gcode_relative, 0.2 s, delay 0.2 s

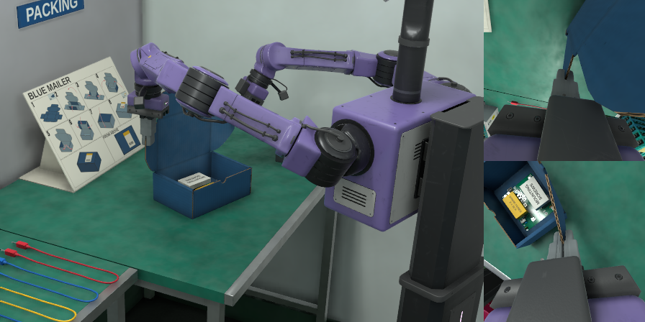R 617 -43 174, 22 46 -86, 91 -42 1, 6. L 619 272 197, 2 0 -100, -90 -44 -2, 2. Base. Camera -782 1396 929, 63 -66 -40, -71 -70 4

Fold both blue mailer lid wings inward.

T1 G91 G1 X-9.2 Y6.2 Z-1.3 A0.3 B-1.3 C-7.7 S0.0
T2 G91 G1 X-8.8 Y-4.8 Z-2.1 A-0.6 B-1.8 C7.9 S0.0
